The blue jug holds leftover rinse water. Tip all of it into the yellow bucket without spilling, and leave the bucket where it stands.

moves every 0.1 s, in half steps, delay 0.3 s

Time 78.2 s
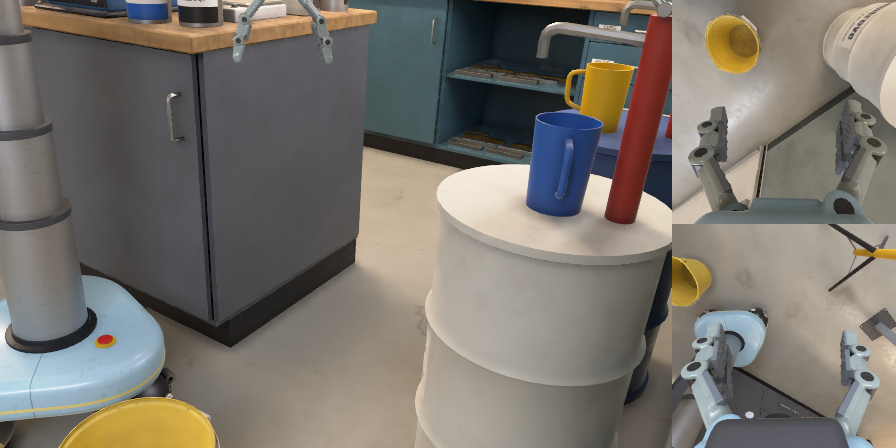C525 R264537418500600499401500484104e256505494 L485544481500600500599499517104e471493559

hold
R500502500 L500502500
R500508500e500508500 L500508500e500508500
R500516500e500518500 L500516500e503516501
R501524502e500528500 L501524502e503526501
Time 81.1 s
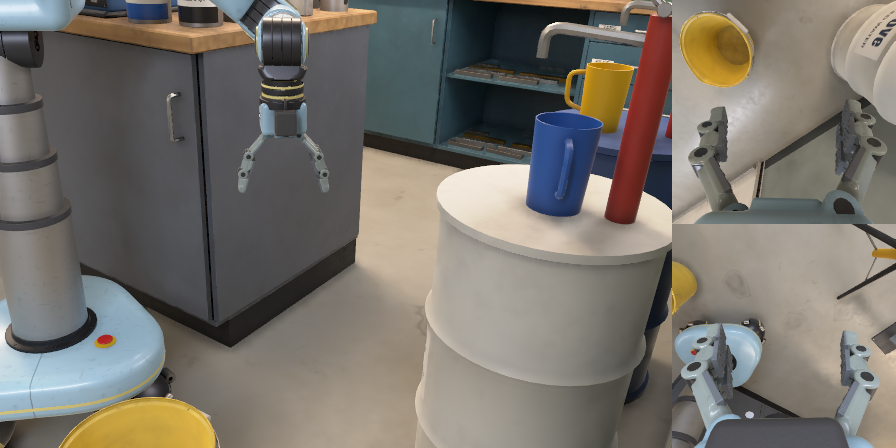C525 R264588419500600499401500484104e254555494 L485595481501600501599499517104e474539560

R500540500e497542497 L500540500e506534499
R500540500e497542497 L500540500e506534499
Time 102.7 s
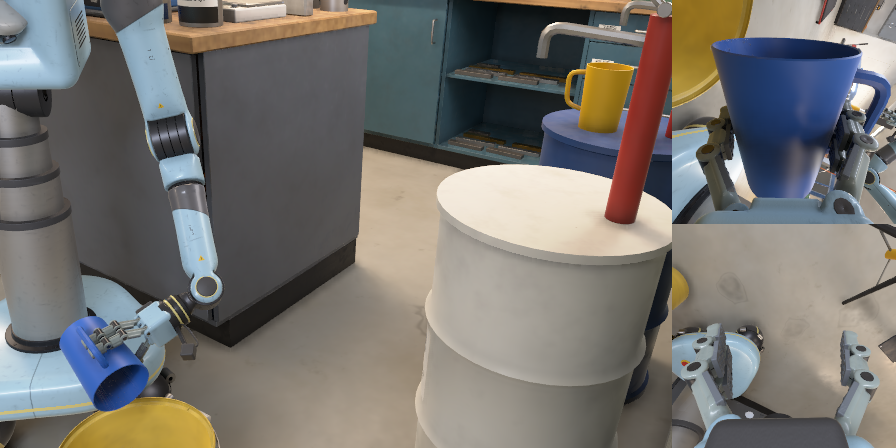C525 R264610418500600499401500484104e251580493 L402681479426536443485409461092e424596554

L490504511474498477500
L490504511471500476500
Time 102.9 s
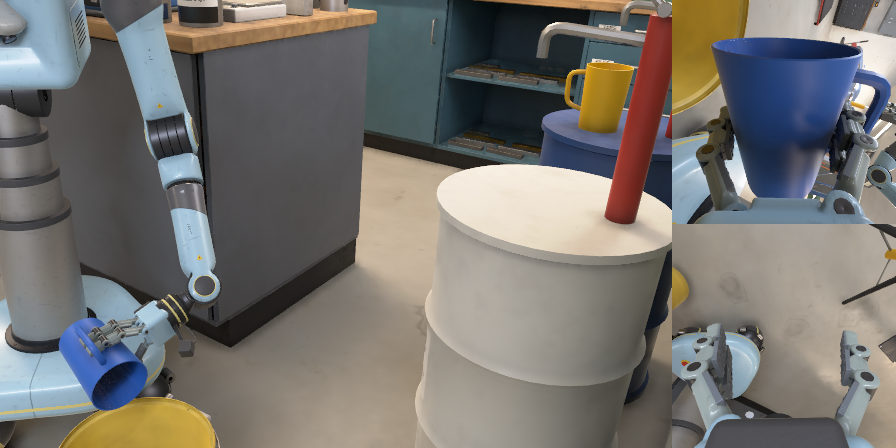C525 R264610418500600499401500484104e251580493 L401681479428536440480407468092e423597556

L492502510471500474500
L492500510473498475500
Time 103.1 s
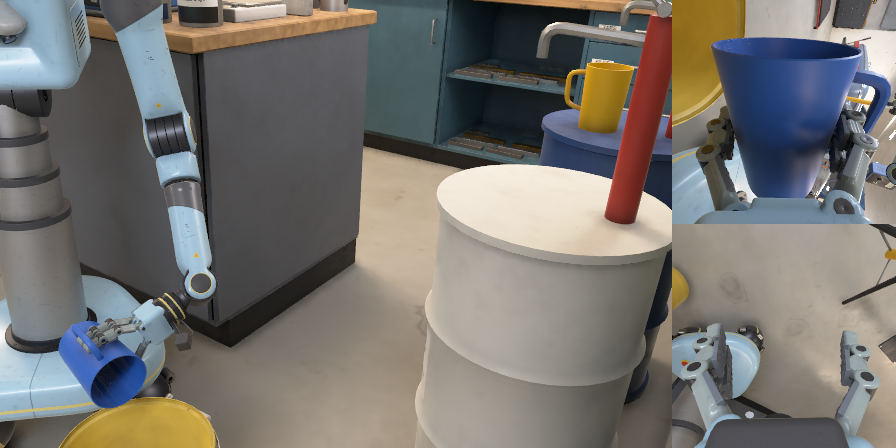C525 R264610418500600499401500484104e251580493 L400682480432537437472407476092e421597559

L493496508473498475500
L495492504473500475500
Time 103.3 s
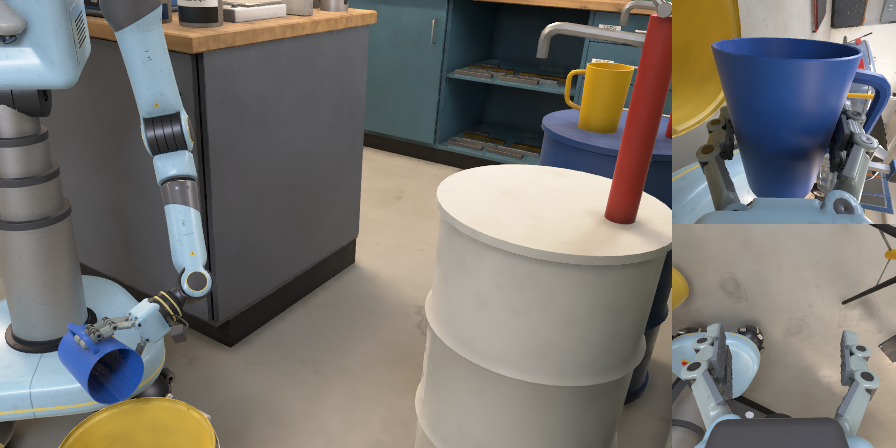C525 R264610418500600499401500484104e251580493 L399682481435536433463408487092e420597561

L501488502473500475500
L505484498472500473500
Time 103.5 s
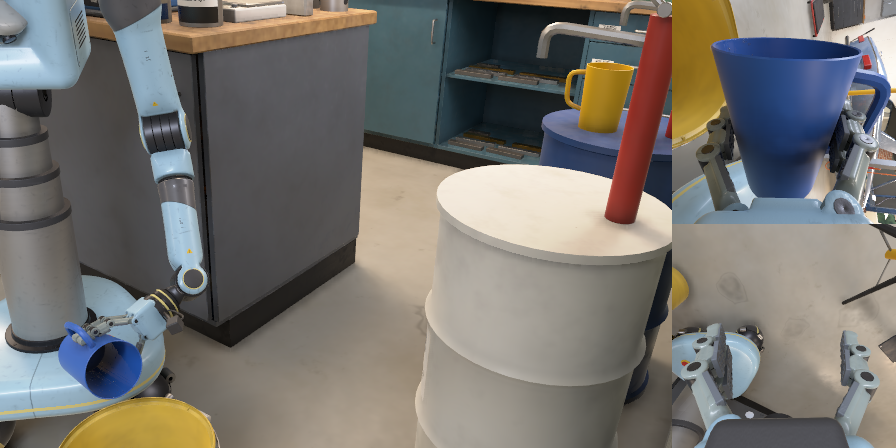C525 R264610418500600499401500484104e251580493 L398682483439535429454411496092e418597564

L516478491472498473500
L525470482473498475500
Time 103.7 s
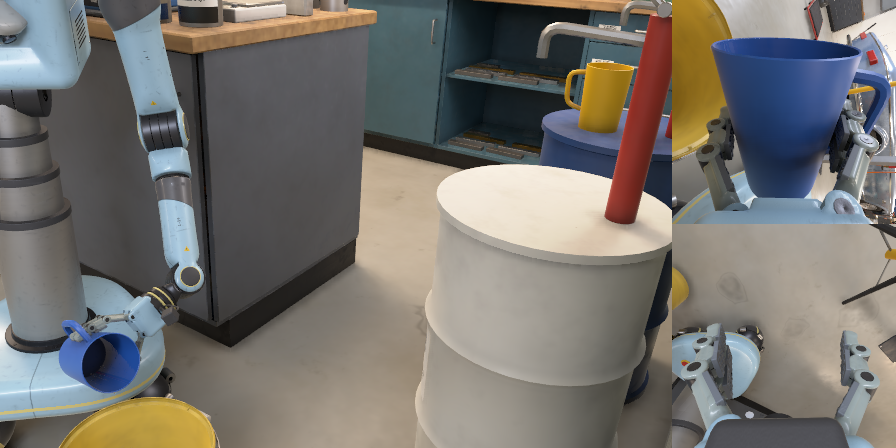C525 R264610418500600499401500484104e251580493 L398682483442533426446416505092e416596567

L540464473473500475500
L552458465473498475500
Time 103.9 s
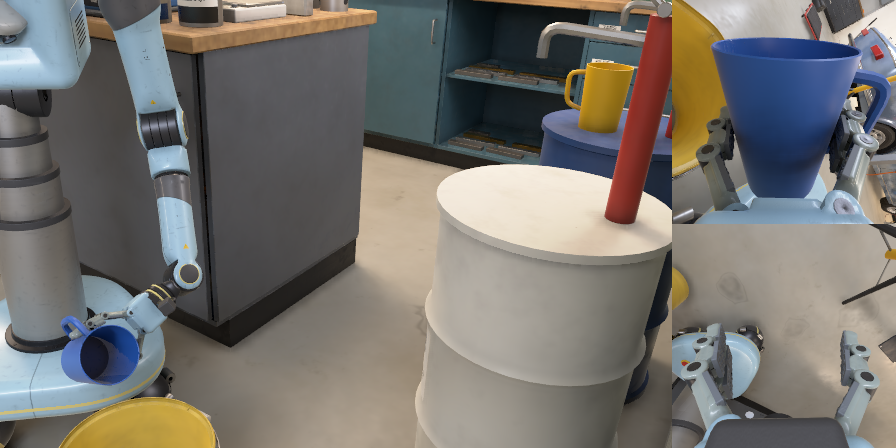C525 R264610418500600499401500484104e251580493 L399680482445531422437423513092e415596569

L562452457475498479500
L570448451476496480500
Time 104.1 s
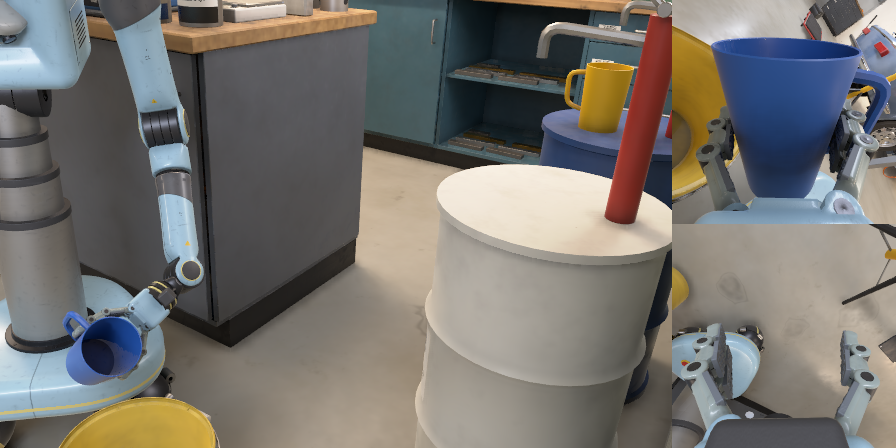C525 R264610418500600499401500484104e251580493 L402676480449529419430432520092e416596570

L575444448478494481500
L579442446481494482500
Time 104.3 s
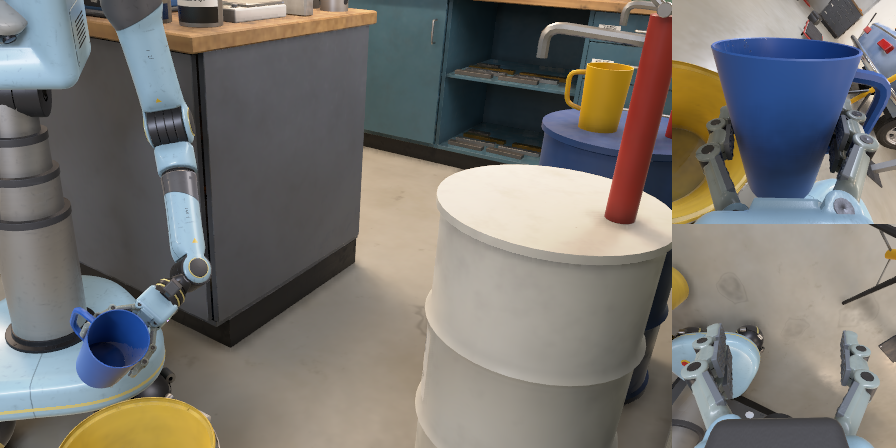C525 R264610418500600499401500484104e251580493 L408672476452525416424441526092e418595571

L581442446484494485500
L581442446485492487500
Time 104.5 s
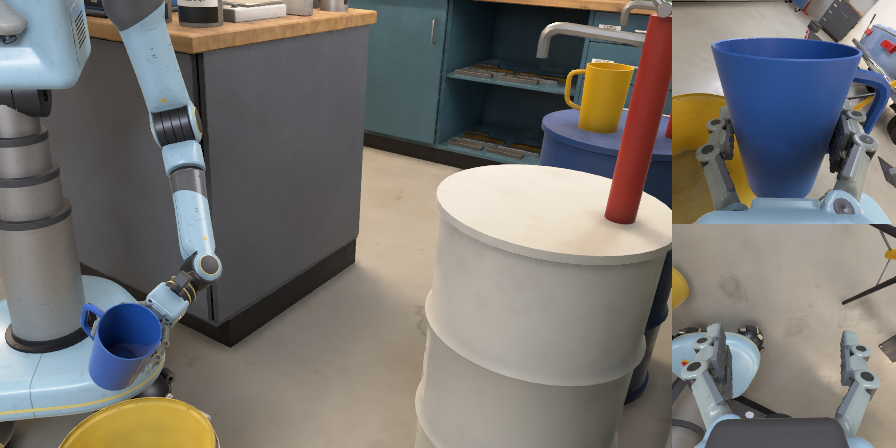C525 R264610418500600499401500484104e251580493 L416666470454521414419449530092e422595570

L580442448486492489500
L581440450489492490500
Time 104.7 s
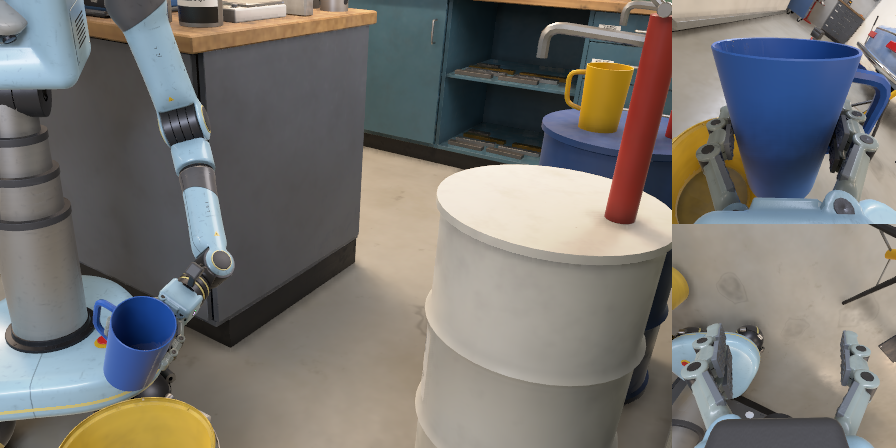C525 R264610418500600499401500484104e251580493 L425660464457518412416456532092e427594569

L581440450489492490500
L579440451489490490500
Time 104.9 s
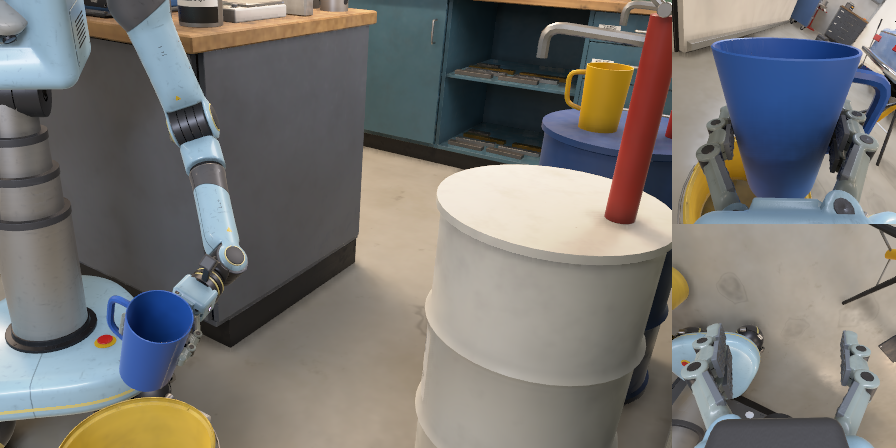C525 R264610418500600499401500484104e251580493 L434653459460516410413462532092e432593567

L581438450491490489500
L581436452491490489500
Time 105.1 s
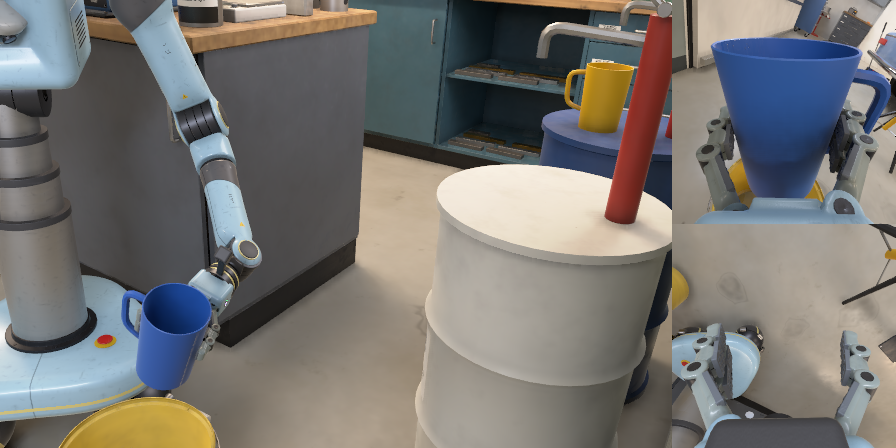C525 R264610418500600499401500484104e251580493 L443647453463514408411467531092e437592564

L580436455491488491500
L581436456493488490500
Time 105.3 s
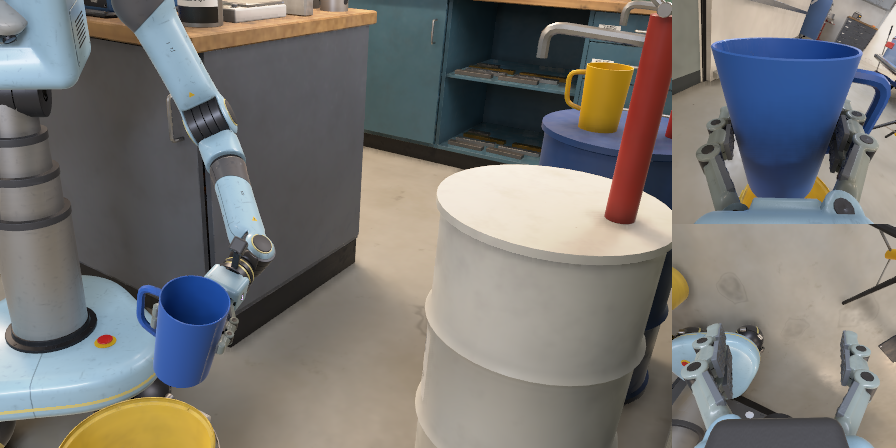C525 R264610418500600499401500484104e251580493 L451641448467511406409472529092e442590562

L580434459494488492500
L580434459494488492500
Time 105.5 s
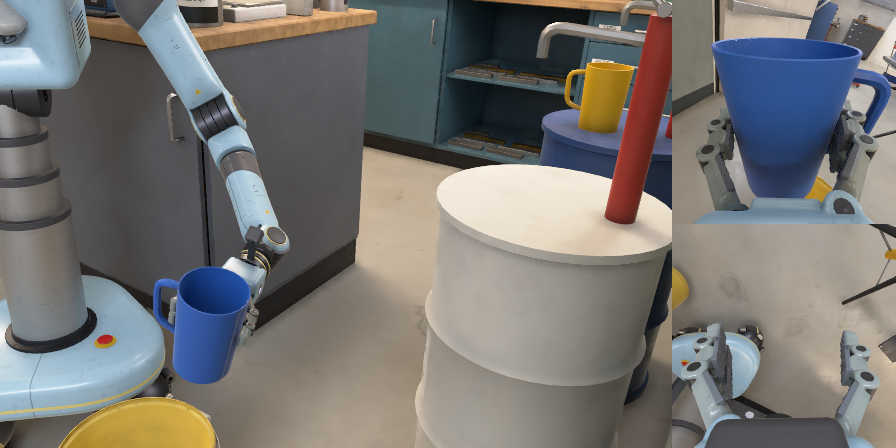C525 R264610418500600499401500484104e251580493 L460633442470510405407477527092e446588559

L581432461493486490500
L582430463494486492500
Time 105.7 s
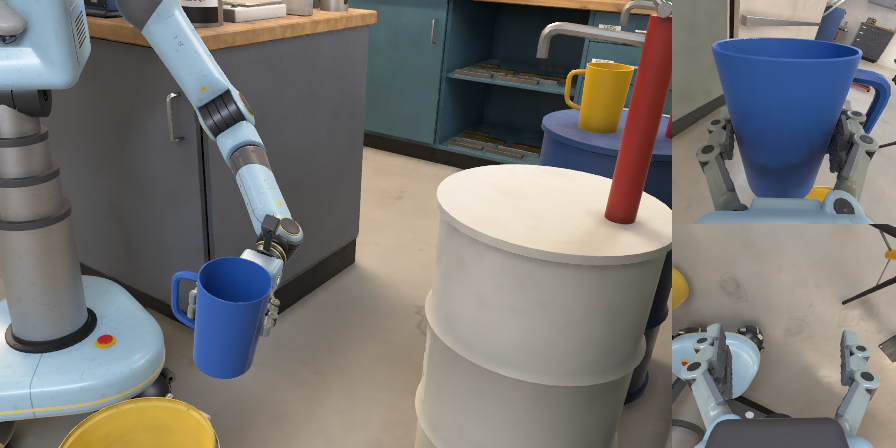C525 R264610418500600499401500484104e251580493 L469626438475508404405481523092e451586557

L581432465494486492500
L582430467494484492500
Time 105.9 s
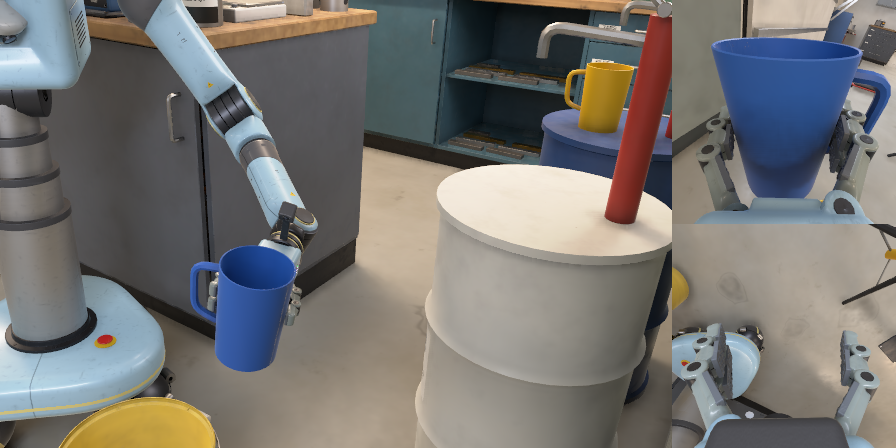C525 R264610418500600499401500484104e251580493 L478619433479507402403484520092e455583554

L582428472496484491500
L582428473497482493500
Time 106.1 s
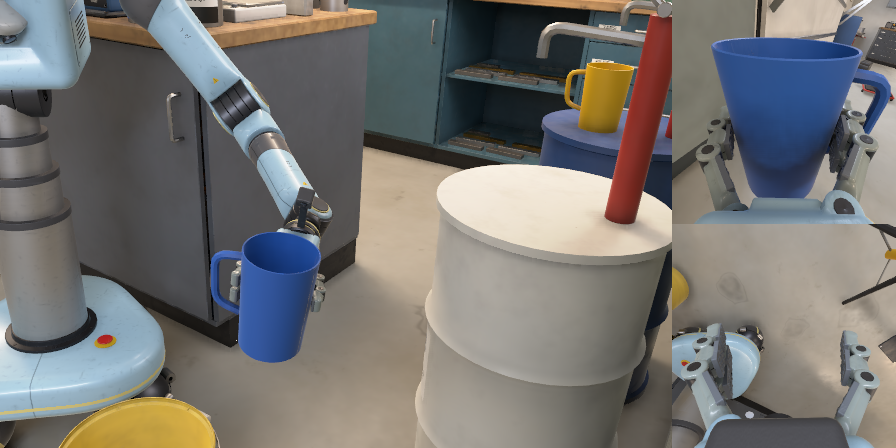C525 R264610418500600499401500484104e251580493 L487612429484505401402488515092e459580551

L584428477497482493500
L586428481497480493500
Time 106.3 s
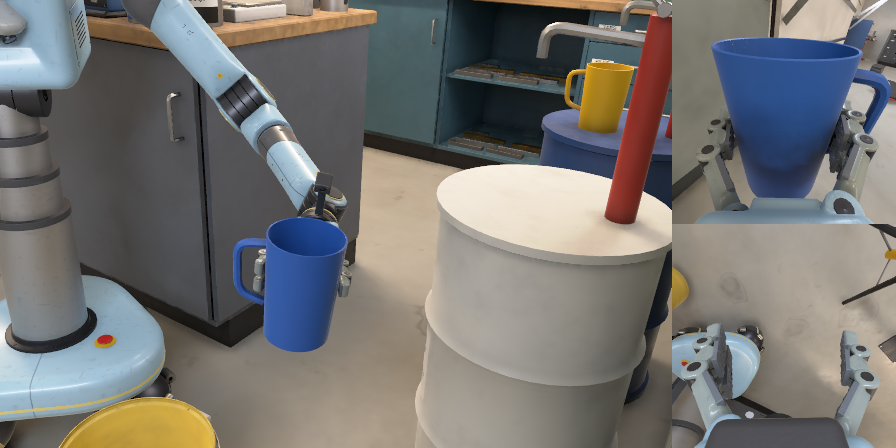C525 R264610418500600499401500484104e251580493 L496604426490504401401491510092e462577548

L587428484498478495500
L587430489498476495500
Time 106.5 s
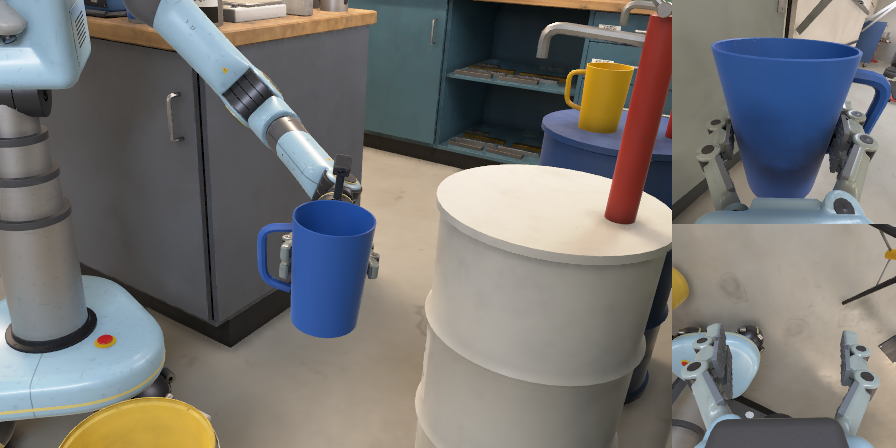C525 R264610418500600499401500484104e251580493 L505596423496503400400494504092e466574546

L590434494499474494500
L591436502500470496500
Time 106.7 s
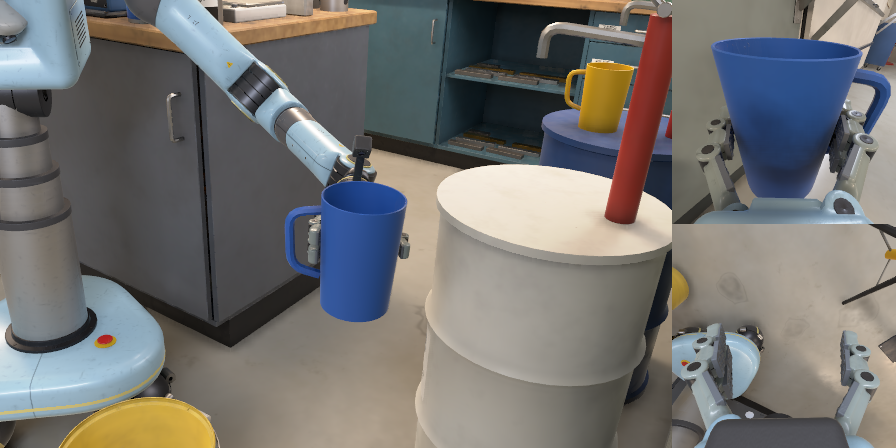C525 R264610418500600499401500484104e251580493 L514588421503502400400497496092e469571544

L593440511500466500500
L594448519500464500500
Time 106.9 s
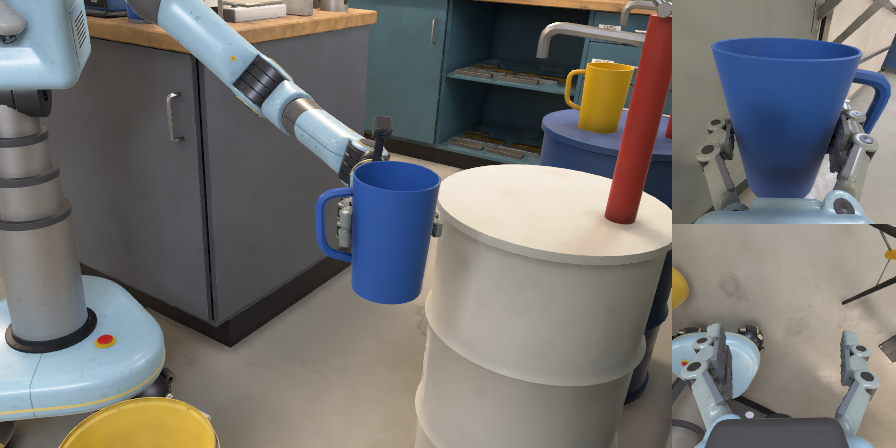C525 R264610418500600499401500484104e251580493 L524581420512501401401499488092e472567542

L593456530502462499500
L591462540500462500500
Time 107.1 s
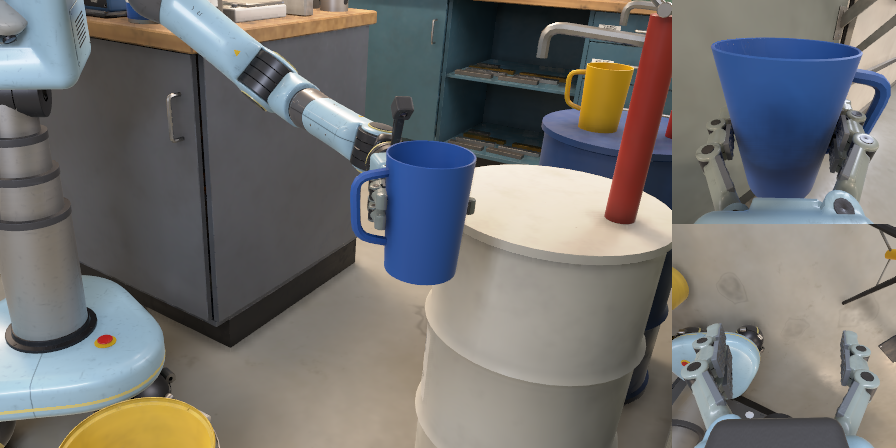C525 R264610418500600499401500484104e251580493 L534574420523501403403500477092e474564540

L589470550500460500500
L588482559501460502500
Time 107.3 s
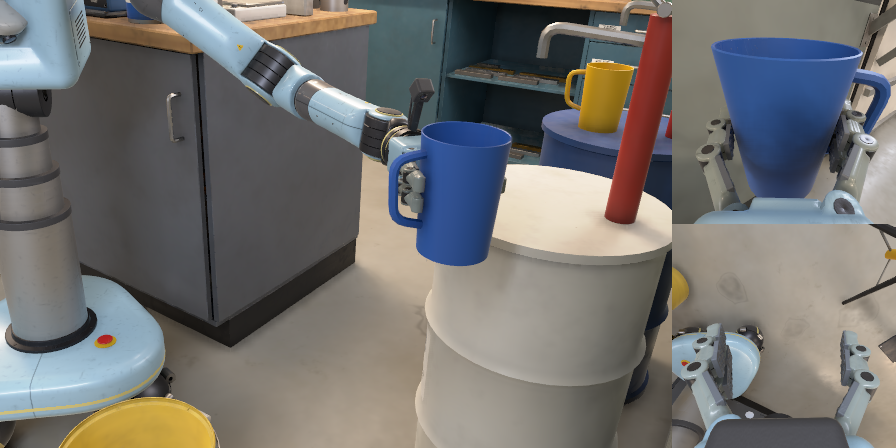C525 R264610418500600499401500484104e251580493 L544569423536501407407500464092e476561540

L584494569501460502500
L582500579500462500500
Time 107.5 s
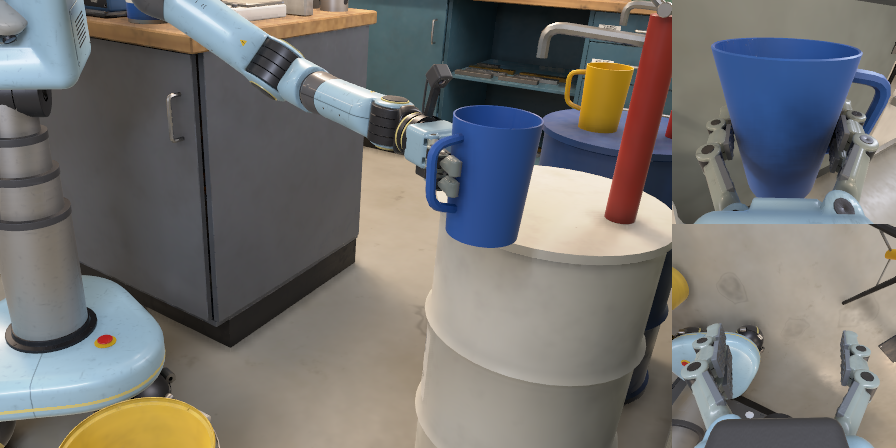C525 R264610418500600499401500484104e251580493 L554565427549501413413500451092e478559541

L578508583499464498500
L573514588499466498500
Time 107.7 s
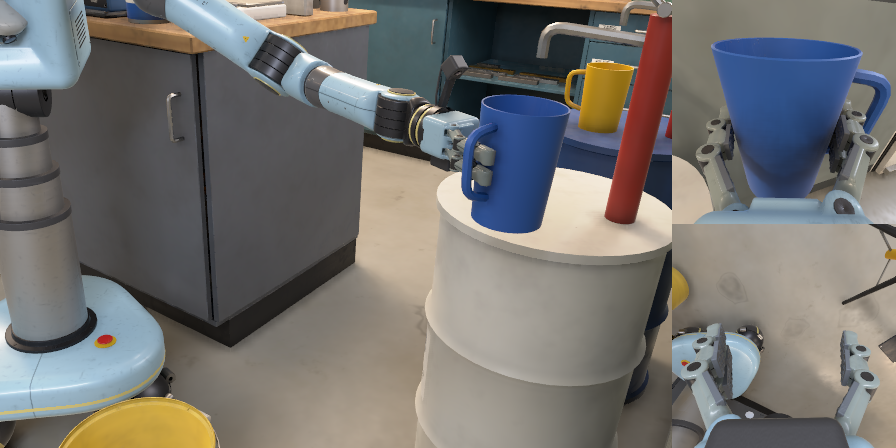C525 R264610418500600499401500484104e251580493 L563563434561502421421500439092e479557542

L568522592500466500500
L564524596500468500500
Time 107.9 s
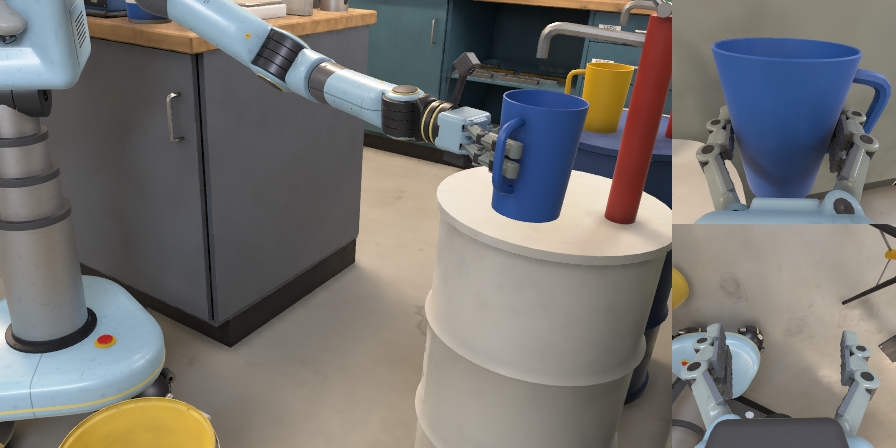C525 R264610418500600499401500484104e251580493 L572563443571501429429500429092e480555543

L560528598500470500500
L556530600500470500500
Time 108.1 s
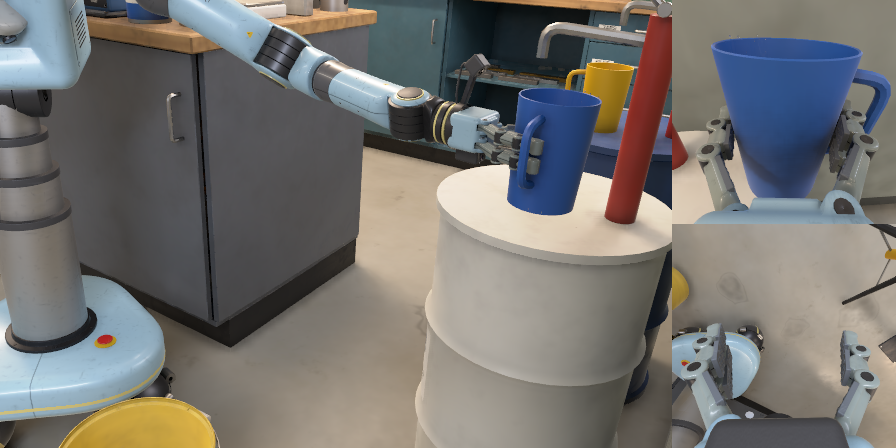C525 R264610418500600499401500484104e251580493 L580565452579501439439500421092e481554545

L549532598500472500500
L543530595500474500500
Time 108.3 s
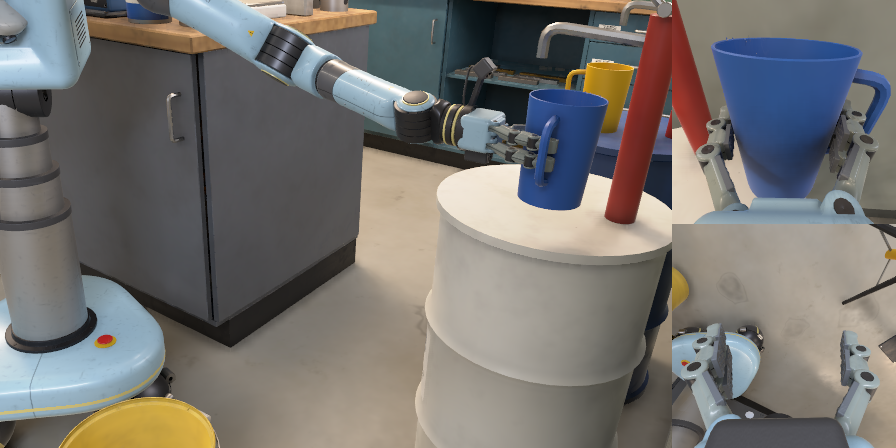C525 R264610418500600499401500484104e251580493 L587567462585501448448500415092e482553547

L536530583500478500500
L529530568502482499500
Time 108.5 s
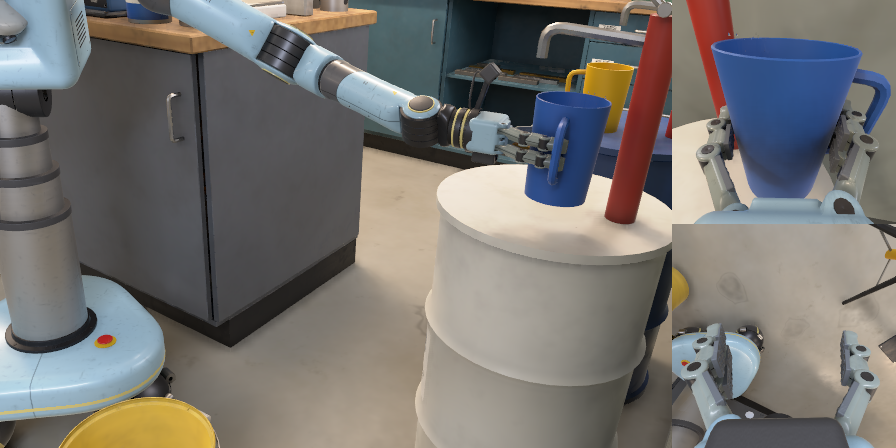C525 R264610418500600499401500484104e251580493 L593570473590501457457500410092e482553548

L517530547500486500500
L509530529500492500500
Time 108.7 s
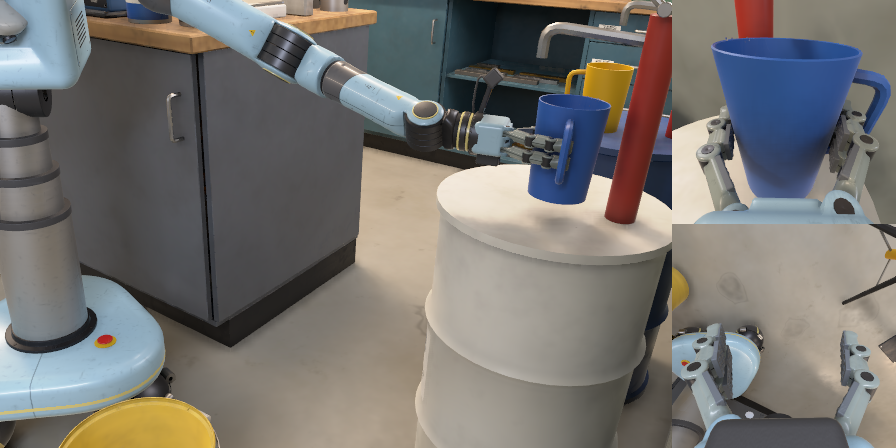C525 R264610418500600499401500484104e251580493 L597573483594500465465499406092e482553549

L501528513500496500500
L499522503
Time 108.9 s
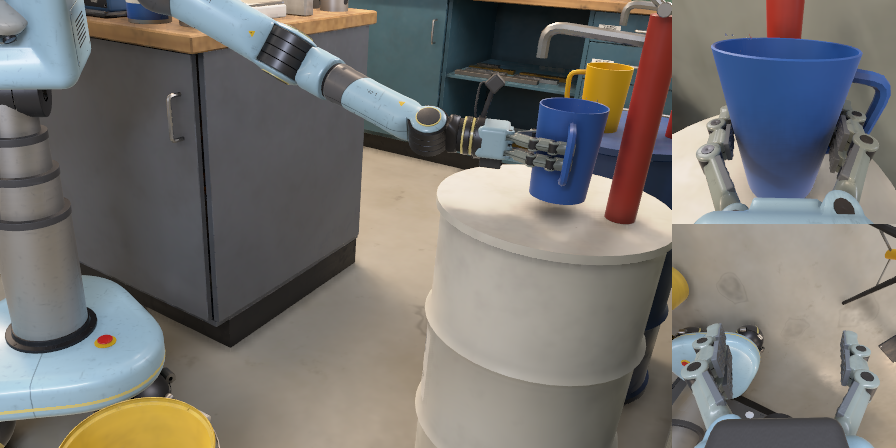C525 R264610418500600499401500484104e251580493 L600576489596500471471500404092e482553549

L500514500
L500508500
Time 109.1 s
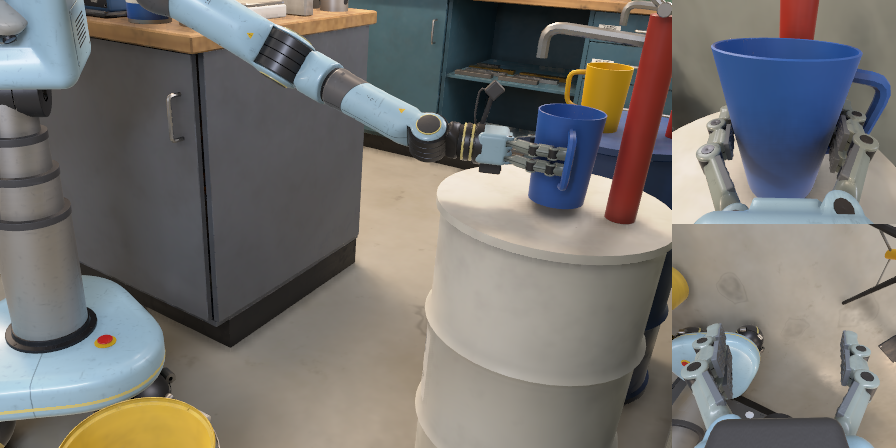C525 R264610418500600499401500484104e251580493 L600580491596500473473500404092e481554547

hold
L498500501
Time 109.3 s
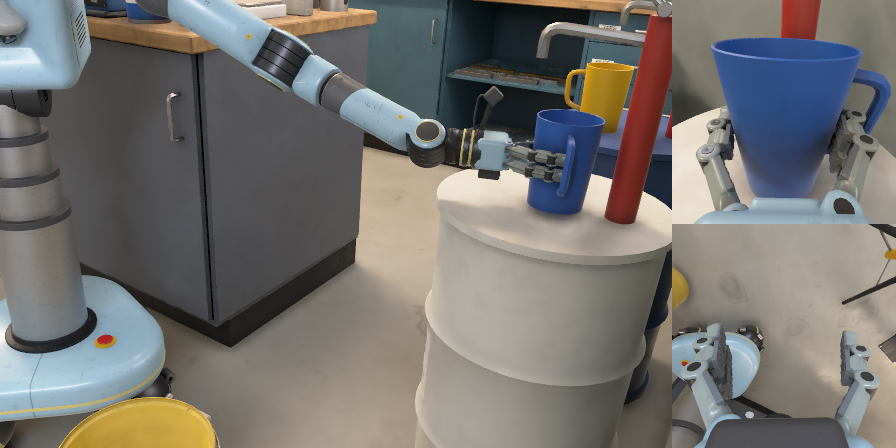C525 R264610418500600499401500484104e251580493 L600582491596500473473500404092e480556545

hold
hold
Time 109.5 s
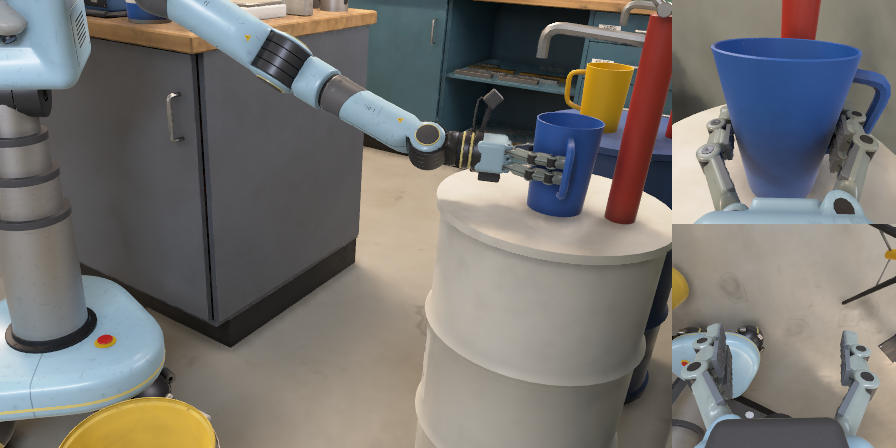C525 R264610418500600499401500484104e251580493 L600583491596500473473500404092e480556544

hold
hold
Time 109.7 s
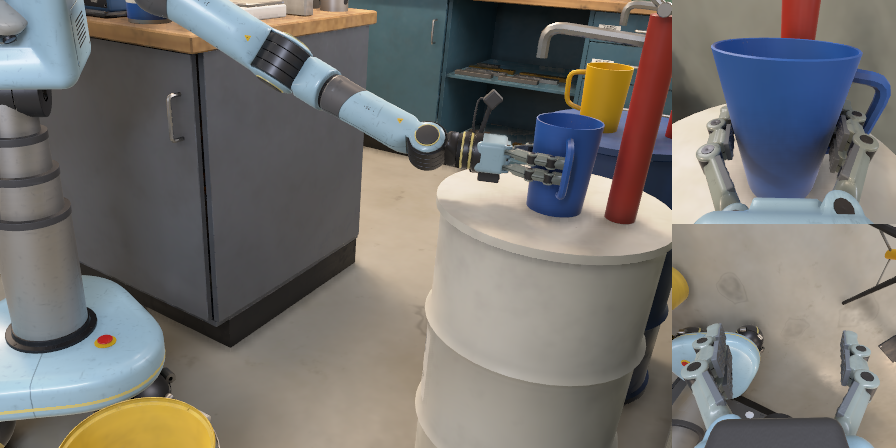C525 R264610418500600499401500484104e251580493 L600583491596500473473500404092e480556544

hold
hold
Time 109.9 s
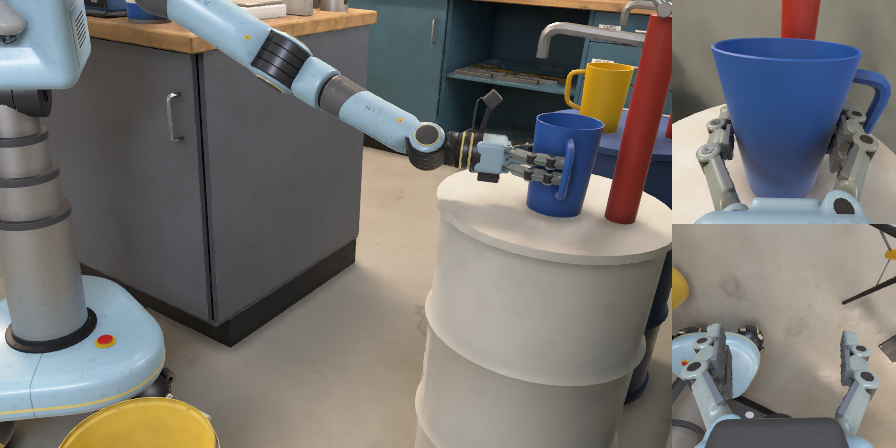C525 R264610418500600499401500484104e251580493 L600583491596500473473500404092e480556544

hold
L501498502500500500512
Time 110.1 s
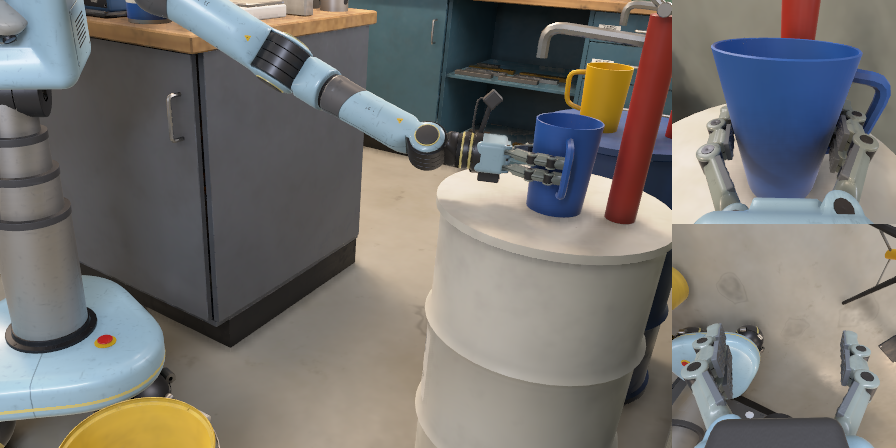C525 R264610418500600499401500484104e251580493 L600583491596500473473500404092e480556544

hold
L500498500
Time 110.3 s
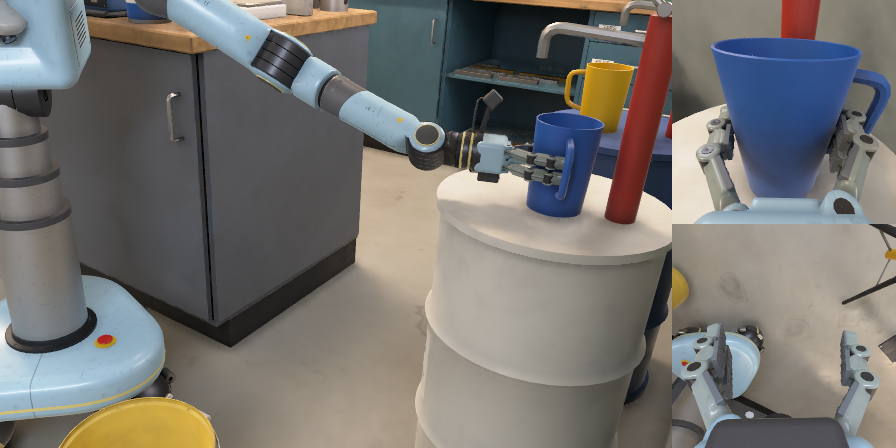C525 R264610418500600499401500484104e251580493 L600583491596500473473500404092e480556544

hold
L495498502
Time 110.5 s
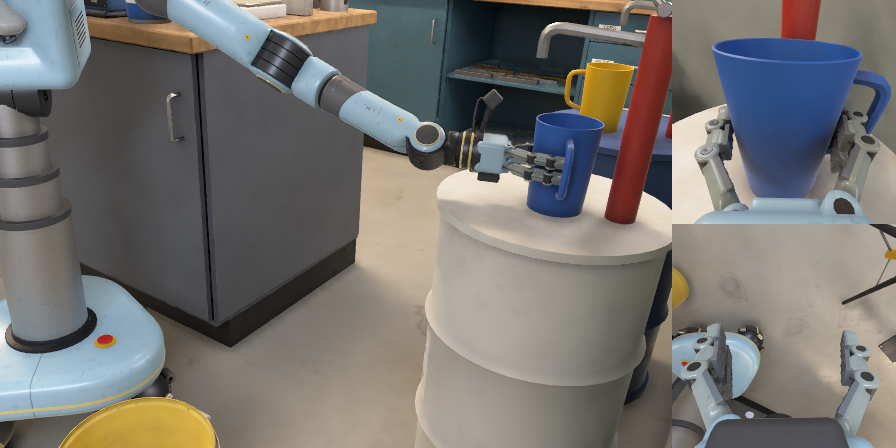C525 R264610418500600499401500484104e251580493 L600583492596500473473500404099e480556544

L486498504
L472498511499500498500
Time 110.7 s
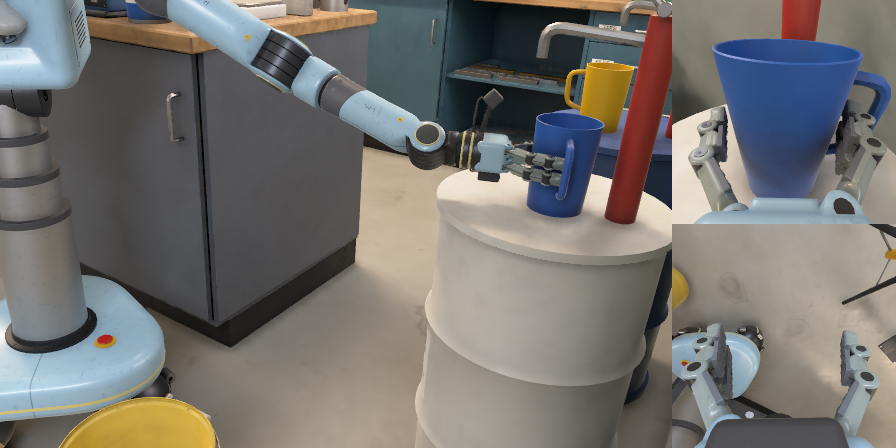C525 R264610418500600499401500484104e251580493 L600583492596500473473500404104e480556544

L454500514
L438500519
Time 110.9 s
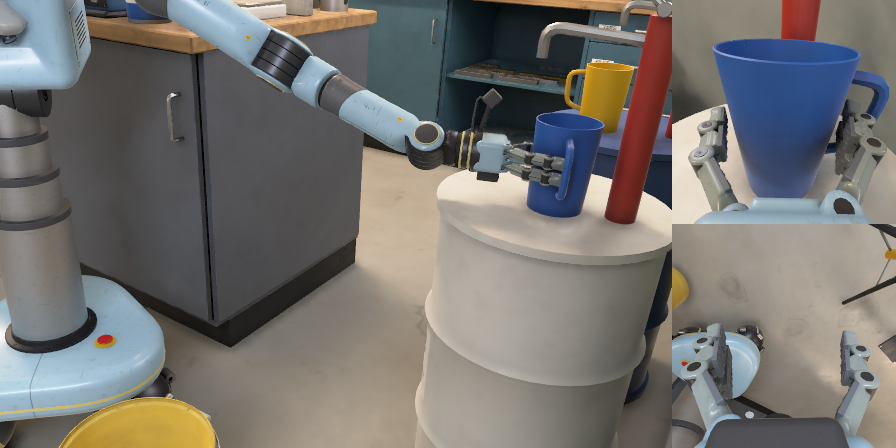C525 R264610418500600499401500484104e251580493 L600583492596500473473500404104e480556545

L427498522
L427500522
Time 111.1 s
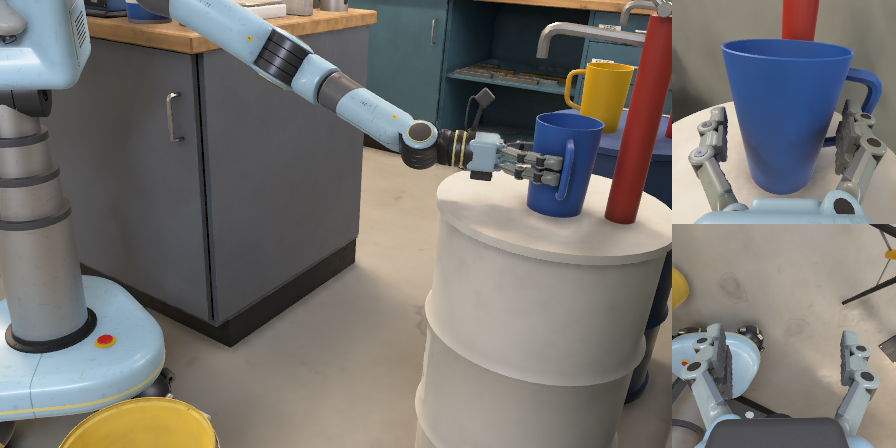C525 R264610418500600499401500484104e251580493 L596583493596500473473500404104e480556551

L433500522
L448500517
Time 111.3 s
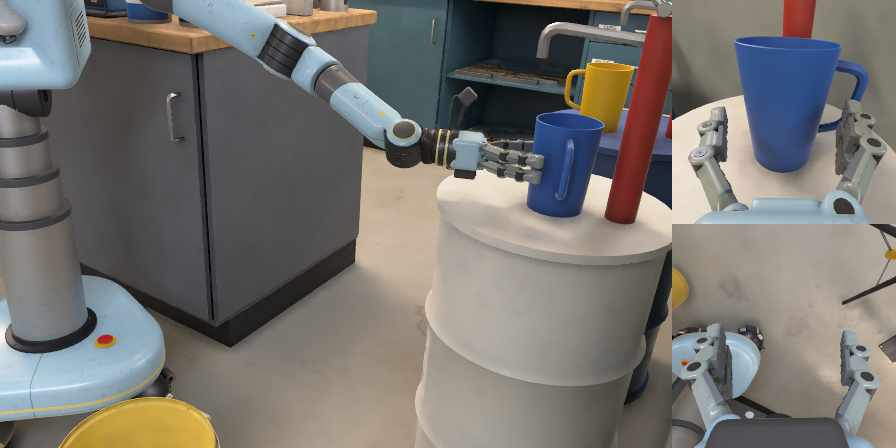C525 R264610418500600499401500484104e251580493 L589582495596499473473500404104e481553560

L465498509
L483498506501498502500
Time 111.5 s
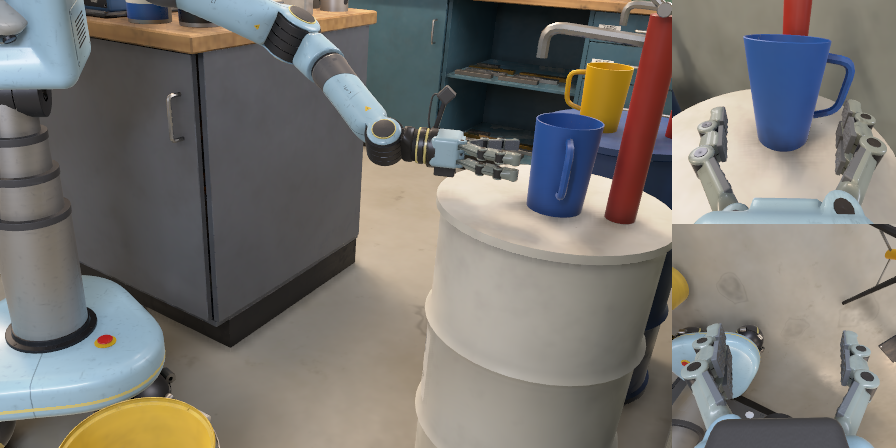C525 R264610418500600499401500484104e251580493 L580583497596500473473500404104e483547568

L495498502
hold
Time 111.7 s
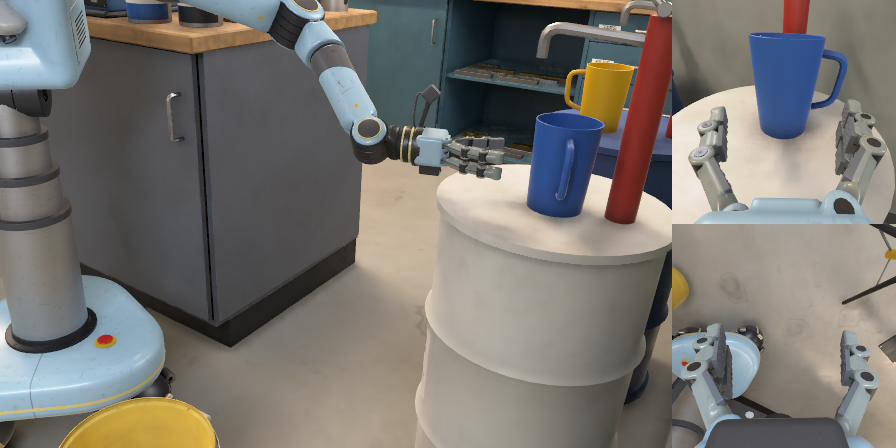C525 R264610418500600499401500484104e251580493 L575583499596500473473500404104e485540571

hold
hold
